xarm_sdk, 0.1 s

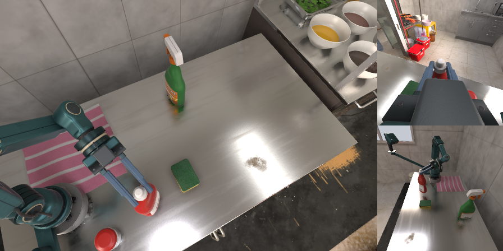R 254 -116 1046, 26 -88 -38, -96 -28 -1, 30. Camera 303 -205 1551, 23 34 -91, 88 -47 4
arm.set_servo_cartesian([253.6, -116.0, 1045.9, -178.7, -67.4, -74.8])
arm.set_gripper_position(320)

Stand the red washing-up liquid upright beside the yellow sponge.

arm.set_servo_cartesian([238.1, -89.9, 1025.9, -180.5, -67.5, -72.8])
arm.set_gripper_position(213)
